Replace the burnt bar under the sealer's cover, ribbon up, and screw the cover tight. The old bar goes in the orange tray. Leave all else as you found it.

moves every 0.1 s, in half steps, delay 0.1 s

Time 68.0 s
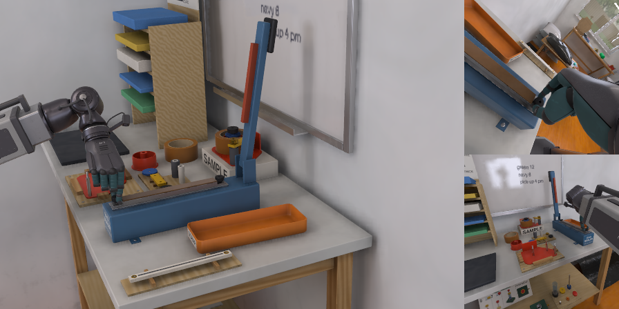C521 R424639562500600500548500412001t516533622i516564622m507532572r492529566l483530557e385597579

R500502502m500500497r500500497l501501500
hold
hold
hold
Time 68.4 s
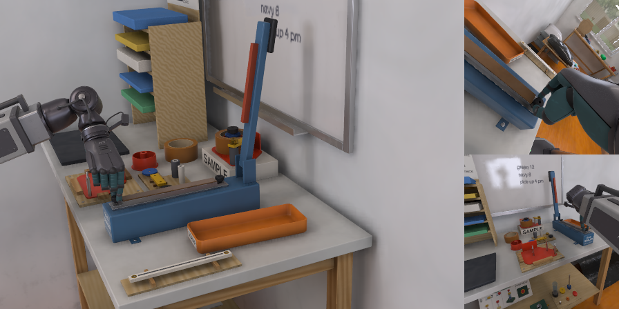C521 R424639562500600500548500412000t515533622i516564622m507532570r492529565l483531556e385597579

hold
hold
R502502502500494500500
R502502502500486500500
R500500500500484500500
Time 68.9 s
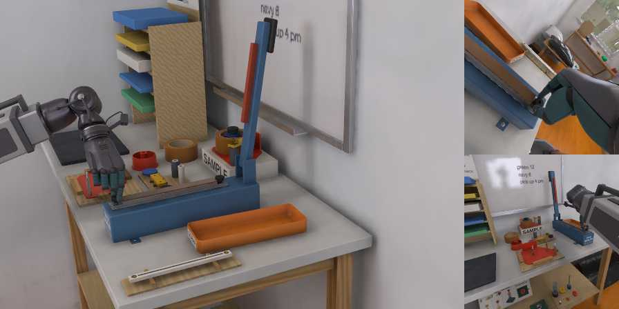C521 R424639562500600500552500415000t515533622i516564622m507532570r492529564l484531556e384597578

R500496500500490500500
R502492500t502510497i501490498l500500501
R502490502
R500494502i501489498
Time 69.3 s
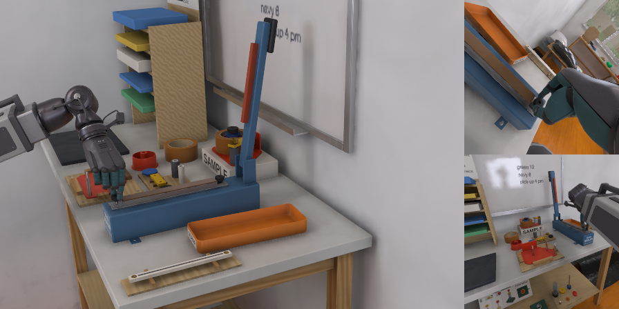C521 R424638562500600500556500417001t516533622i516564623m507532570r492529564l483531556e383596577

R500498502t501511497
hold
Rt501508498i501494499m500500501
R500498502t500506498i500496499m500501503r499501500l501500503
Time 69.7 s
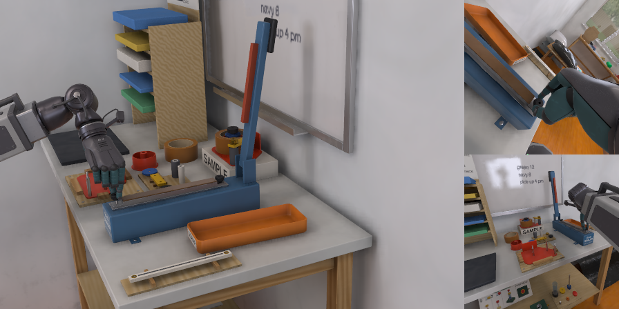C521 R424637562500600500556500417001t516532622i516563622m507532570r492529564l483531556e383595577

R497482508m500501504r499501501l501500504
R493470521500504500500m500501505r500501502l501500504
R480476549500508500500l500500504
R467492577500510500500
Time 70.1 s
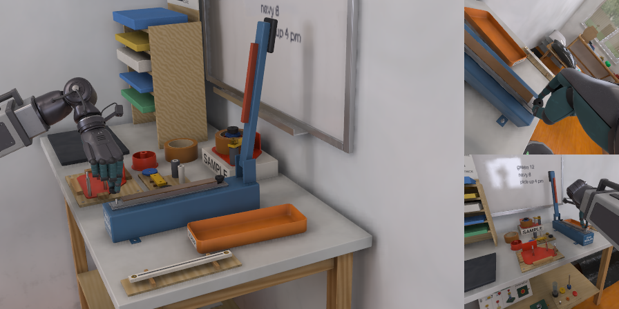C521 R422633567500600500554500416002t515532622i515564622m507533575r492529567l483531560e382592582

R461500589500512502500t501508497i501494499
R459502592500514502500t501509497i501493499m500500499l501500500
R459506592500516500500t501510497i501492499m500500498r499500497l501500499
R460516587500514500500t501511496i501490498m500499496r499500496l501500498
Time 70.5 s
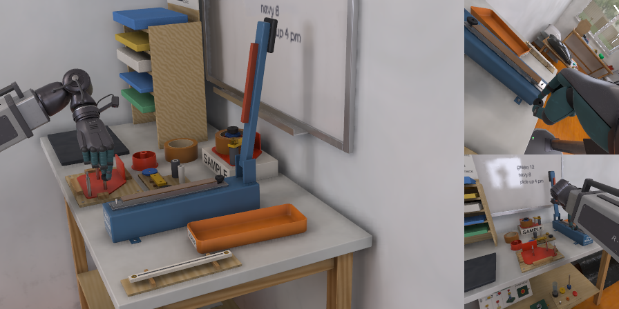C521 R413633586501600499545499411002t516532622i516564622m507533575r492530567l483531560e376592598

R472546566502510502500t501513496i501489498l501500498
R485574538m500500497r500500497l501500498
R494586515m500500498
R499582504
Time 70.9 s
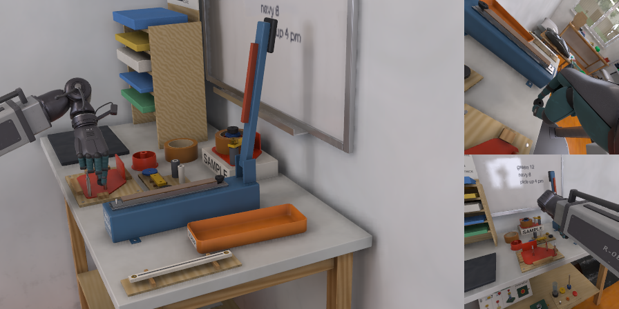C521 R408646595500600500541500409001t516532622i516563622m507533571r492529564l483531557e374603606

R502568502
R502556502
R500542500
R500530500
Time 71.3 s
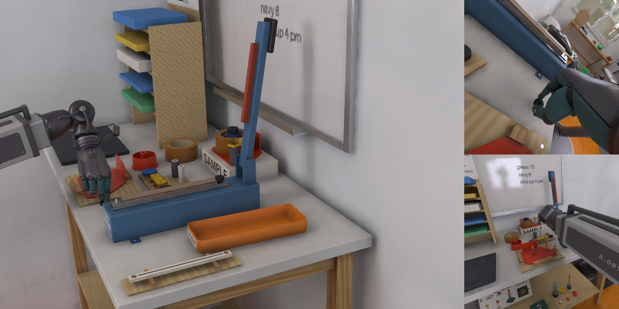C521 R408659595500600500541500409001t516532622i516563622m507533570r492529564l483531557e373613606

R502516500t501511496i501491498
Rt501507498i501495499
Rt501508498i501494499m500500501l501500501
Rt501510497i501493499
Rt501513496i501491498
R500500502t501514496i501490498m500500499
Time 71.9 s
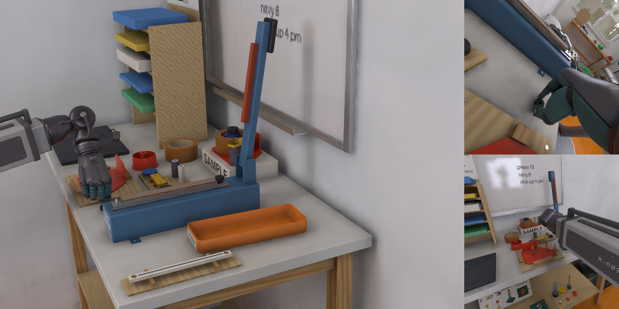C521 R408661595500600500541500409001t515532622i516563622m507533571r492529564l483531557e373614606

Rl501500500
R502500500t501512496i502489498
hold
hold
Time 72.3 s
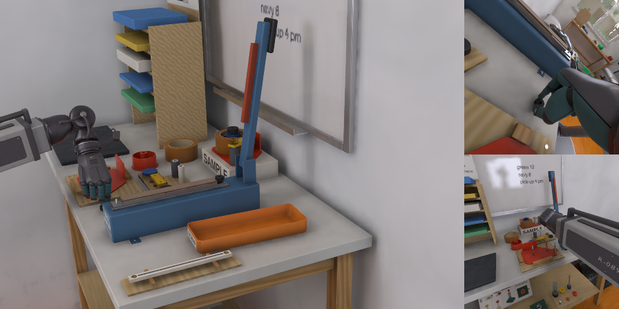C521 R408660595500600500541500409000t516533622i516563622m507533570r492529564l483531557e373614606

Rt501508497i501493498
Rt500505498i500496499
Rt500502500i500499500l500500501
Rt500501500i500501500r500500501l500500501
